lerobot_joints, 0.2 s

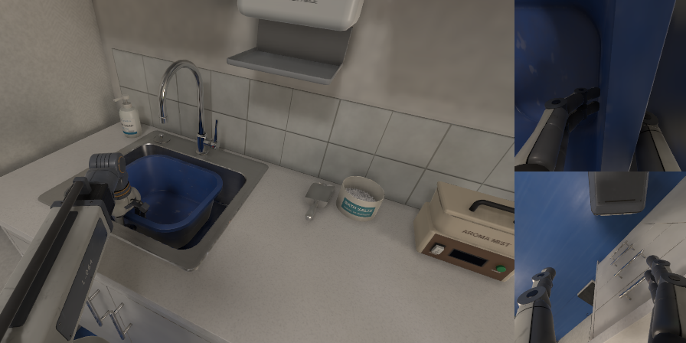R joints 0 113 5 0 -113 -90, 441 -170 960, 0 0 -100, 0 100 0, 126, tips 0 -75 146, 12 74 147, -12 74 147. L joints 77 94 39 4 -89 -32, 178 635 826, 9 7 -99, -71 -70 -11, 0, tips 0 8 143, 12 -7 145, -12 -7 145. Torso joints 529. Camera 269 -6 1471, 35 73 -59, 92 -37 9
{"right_j1.pos": 0.1, "right_j2.pos": 113.0, "right_j3.pos": 4.5, "right_j4.pos": 0.0, "right_j5.pos": -113.0, "right_j6.pos": -90.1, "right_grip.pos": 100, "right_thumb_x.pos": 0.0, "right_thumb_y.pos": -74.9, "right_thumb_z.pos": 145.6, "right_index_x.pos": 11.5, "right_index_y.pos": 73.6, "right_index_z.pos": 146.7, "right_middle_x.pos": -11.5, "right_middle_y.pos": 73.6, "right_middle_z.pos": 146.7, "left_j1.pos": 76.5, "left_j2.pos": 93.8, "left_j3.pos": 39.5, "left_j4.pos": 3.9, "left_j5.pos": -88.5, "left_j6.pos": -31.9, "left_grip.pos": 0, "left_thumb_x.pos": 0.0, "left_thumb_y.pos": 7.6, "left_thumb_z.pos": 143.4, "left_index_x.pos": 11.5, "left_index_y.pos": -6.6, "left_index_z.pos": 144.7, "left_middle_x.pos": -11.5, "left_middle_y.pos": -6.6, "left_middle_z.pos": 144.6, "t1.pos": 529.5}

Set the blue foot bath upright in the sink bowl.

{"right_j1.pos": 0.0, "right_j2.pos": 113.0, "right_j3.pos": 4.5, "right_j4.pos": 0.0, "right_j5.pos": -113.0, "right_j6.pos": -90.0, "right_grip.pos": 100, "right_thumb_x.pos": 0.0, "right_thumb_y.pos": -74.9, "right_thumb_z.pos": 145.6, "right_index_x.pos": 11.5, "right_index_y.pos": 73.6, "right_index_z.pos": 146.8, "right_middle_x.pos": -11.5, "right_middle_y.pos": 73.6, "right_middle_z.pos": 146.8, "left_j1.pos": 76.5, "left_j2.pos": 93.0, "left_j3.pos": 40.0, "left_j4.pos": 3.8, "left_j5.pos": -87.7, "left_j6.pos": -32.0, "left_grip.pos": 0, "left_thumb_x.pos": 0.0, "left_thumb_y.pos": -13.7, "left_thumb_z.pos": 130.9, "left_index_x.pos": 11.5, "left_index_y.pos": 7.8, "left_index_z.pos": 137.2, "left_middle_x.pos": -11.5, "left_middle_y.pos": 7.8, "left_middle_z.pos": 137.1, "t1.pos": 529.6}
